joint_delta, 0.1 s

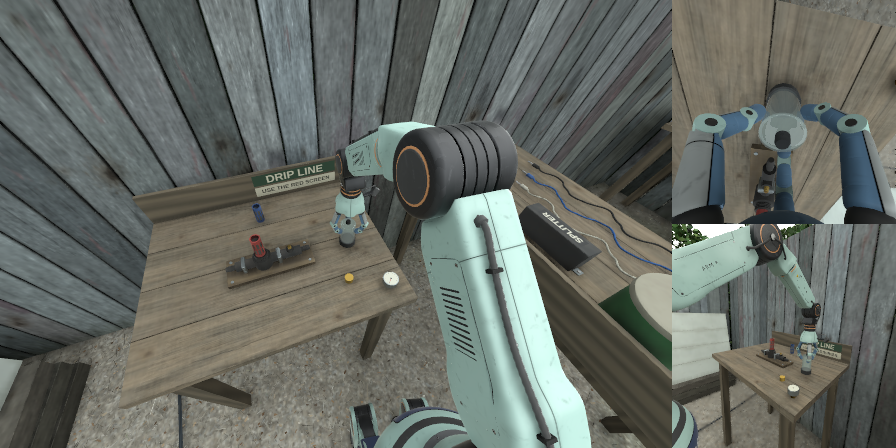R joints -11 39 81 -1 52 -162, 559 108 94, 0 1 -100, -99 11 0, 46, tips 0 -32 146, 26 15 147, -27 16 147. Torso joints 273. Base. Camera 51 202 699, 65 -7 -76, -10 -99 0

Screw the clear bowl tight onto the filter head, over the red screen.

R465476491495535497484t500517494i481490491m521487490 B500500500
